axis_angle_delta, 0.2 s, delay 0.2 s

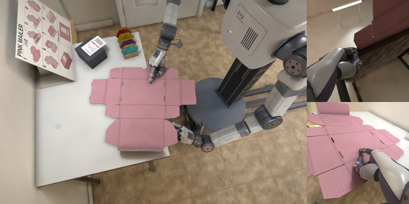R 414 -162 788, 0 38 -93, 98 16 7, 0, tips 32 78 94, 33 127 112, 6 40 64, -10 38 59, -22 37 55. L 526 103 721, 71 -66 -25, -18 17 -97, 0, tips 33 -78 95, 29 -110 122, 5 -40 64, -10 -37 59, -22 -38 54. Camera 717 343 1761, -18 -36 -92, -87 49 -2

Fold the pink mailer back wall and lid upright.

right position: -0.5 -0.1 -1.3; rotation: -0.24 0.97 0.07 3.3; thumb: 0.0 0.0 0.0; index: -1.0 -3.6 1.4; middle: 0.0 0.0 0.1; ring: 0.1 -0.1 -0.1; little: 0.0 0.0 0.0
left position: 0.1 -0.1 0.0; rotation: 0.30 0.95 -0.05 0.1; thumb: 0.1 0.1 0.0; index: 0.0 0.0 0.0; middle: 0.0 0.0 0.0; ring: 0.0 0.0 0.0; little: 0.0 0.0 0.0
